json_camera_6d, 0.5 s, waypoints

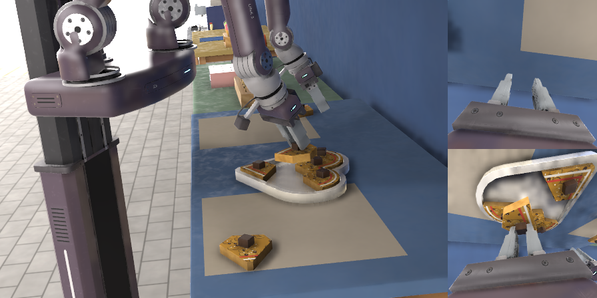R 164 -18 1280, 48 70 54, -59 -20 78, 21. L 277 -125 1634, 54 81 24, 3 -31 95, 44. Base. Camera 498, -9 -95 -31
{"right": {"position": [0.164, -0.018, 1.280], "rotation": [-0.649, 0.691, -0.319, -0.593, -0.196, 0.781], "gripper": 0.021}, "left": {"position": [0.277, -0.125, 1.634], "rotation": [-0.842, 0.506, 0.187, 0.027, -0.306, 0.952], "gripper": 0.044}, "base": [0.000, 0.000, 0.000]}

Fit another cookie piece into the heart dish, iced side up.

{"right": {"position": [0.154, -0.035, 1.370], "rotation": [-0.737, 0.656, -0.163, -0.411, -0.243, 0.879], "gripper": 0.019}, "left": {"position": [0.258, -0.168, 1.813], "rotation": [-0.782, 0.435, 0.446, 0.332, -0.314, 0.889], "gripper": 0.044}, "base": [0.000, 0.000, 0.000]}
